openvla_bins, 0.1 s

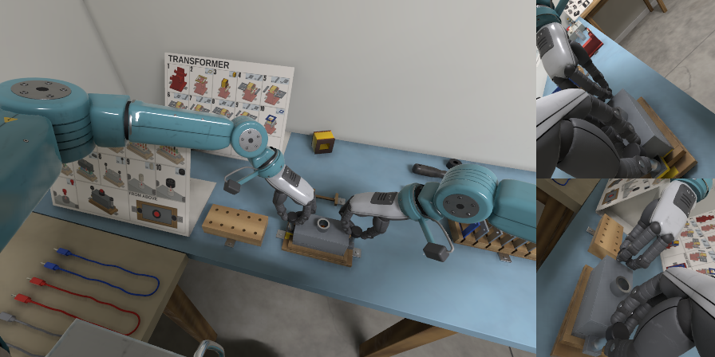R 196 114 537, 0 66 75, -81 -44 39, 16, tips 15 32 124, 25 62 125, 6 63 125. L 56 85 565, 0 67 74, -96 -21 19, 14, tips 22 -32 124, 25 -62 126, 5 -60 124. Base. Head 15 48. Camera 576, 0 -67 -74

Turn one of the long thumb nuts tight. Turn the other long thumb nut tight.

128 128 128 128 129 129 2 128 128 128 128 128 128 128 128 128 128 128 128 128 128 128 0 130 136 132 129 123 130 128 125 129 128 128 128 128 128
